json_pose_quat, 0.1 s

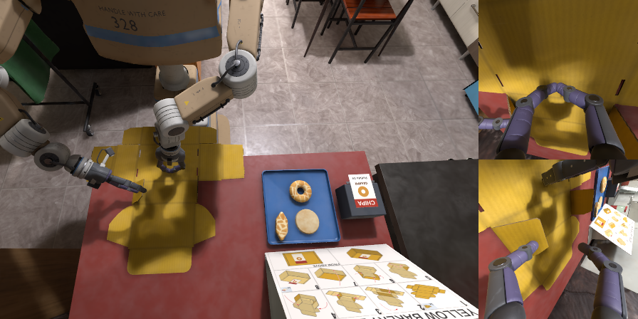R 521 -72 80, 27 75 -60, 20 57 80, 65, tips 0 -41 146, 0 41 147. L 436 13 17, 15 -20 -97, 4 98 -20, 0, tips 0 3 143, 0 -6 146. Base. Camera 713 211 800, -37 6 -93, 5 100 5
{"right": {"position": [0.521, -0.072, 0.080], "rotation": [0.075, 0.151, 0.882, 0.440], "gripper": 0.065, "thumb": [0.000, -0.041, 0.146], "index": [0.000, 0.041, 0.147]}, "left": {"position": [0.436, 0.013, 0.017], "rotation": [0.076, 0.010, 0.992, -0.100], "gripper": 0.000, "thumb": [0.000, 0.003, 0.143], "index": [0.000, -0.006, 0.146]}, "base": [0.000, 0.000, 0.000]}

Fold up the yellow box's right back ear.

{"right": {"position": [0.521, -0.057, 0.065], "rotation": [0.071, 0.148, 0.889, 0.427], "thumb": [0.000, -0.040, 0.145]}, "left": {"position": [0.434, 0.014, 0.011], "rotation": [0.075, 0.011, 0.992, -0.097], "thumb": [0.000, -0.015, 0.132], "index": [0.000, 0.029, 0.122]}}
